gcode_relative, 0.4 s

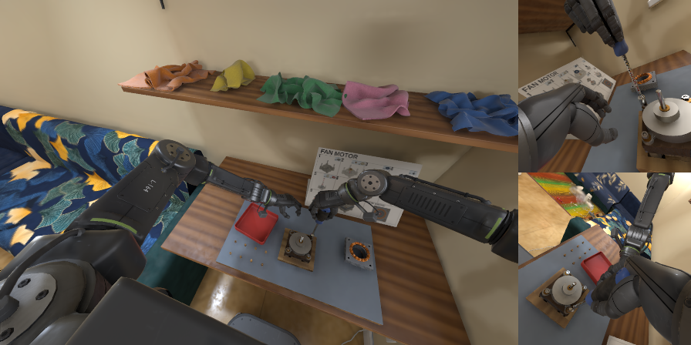R 477 -67 244, -2 -3 -100, -8 100 -3, 21, tips 13 20 104, 20 53 105, 5 53 106, -9 36 47, -18 35 43. L 519 20 141, -3 -42 -91, -52 78 -35, 26, tips 12 -20 104, 20 -59 106, 5 -58 105, -8 -34 55, -18 -33 50. Base. Camera 130 26 754, 66 23 -71, 33 -94 0

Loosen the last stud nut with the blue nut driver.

T1 G91 G1 X-1.7 Y-0.1 Z2.1 A0.7 B-0.2 C28.2 S5.8
T2 G91 G1 X0.2 Y-0.1 Z-0.1 A0.0 B0.0 C0.0 S25.9
